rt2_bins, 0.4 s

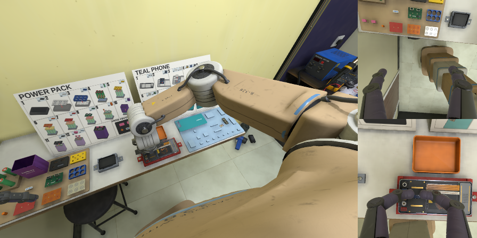R 419 -83 31, 34 -4 -94, -14 -99 0, 9, tips 0 -14 129, 0 12 130. L 329 309 235, 0 0 -100, 0 -100 0, 126, tips 0 75 146, 0 -74 147. Base. Head -30 50. Camera 85 -38 619, 55 -33 -76, -51 -86 0

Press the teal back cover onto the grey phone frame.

0 128 124 132 127 131 123 231 128 128 128 128 127 128 128 128 128 128 128 128 0 128 128 128 128 128 128 128 128 128 128 128
